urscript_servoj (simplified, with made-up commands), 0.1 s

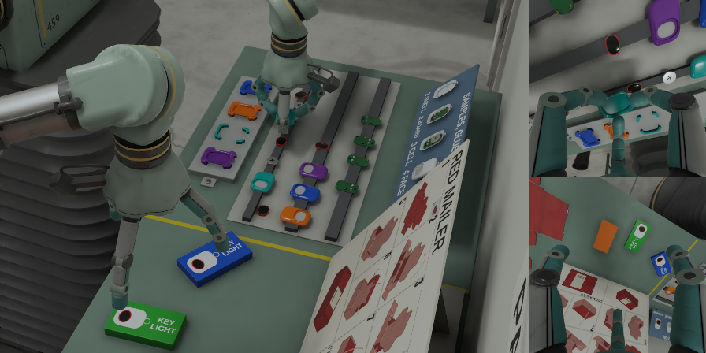R joints 114 64 -99 96 -123 126 78, 464 -411 220, 0 0 -100, 0 100 0, 142, tips 0 -82 147, 71 41 147, -71 41 147. L joints 86 32 -96 112 -128 102 -27, 446 120 30, 0 1 -100, 24 -97 -1, 35, tips 0 26 132, 23 -12 133, -23 -12 133. Torso joints 293. Camera 821 -1009 946, -26 70 -66, 93 36 2
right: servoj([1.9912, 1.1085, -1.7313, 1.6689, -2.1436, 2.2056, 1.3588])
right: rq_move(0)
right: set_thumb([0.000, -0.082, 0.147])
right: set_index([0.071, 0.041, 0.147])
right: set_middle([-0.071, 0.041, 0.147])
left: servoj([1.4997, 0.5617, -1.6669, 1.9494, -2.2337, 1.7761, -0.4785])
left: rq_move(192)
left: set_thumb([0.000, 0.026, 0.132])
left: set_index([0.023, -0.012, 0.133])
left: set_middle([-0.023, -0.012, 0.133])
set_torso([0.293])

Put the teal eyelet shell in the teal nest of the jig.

left: servoj([1.5434, 0.5457, -1.7371, 2.0377, -2.1965, 1.7003, -0.8277])
left: rq_move(218)
left: set_thumb([0.000, 0.024, 0.131])
left: set_index([0.017, -0.010, 0.130])
left: set_middle([-0.017, -0.010, 0.130])
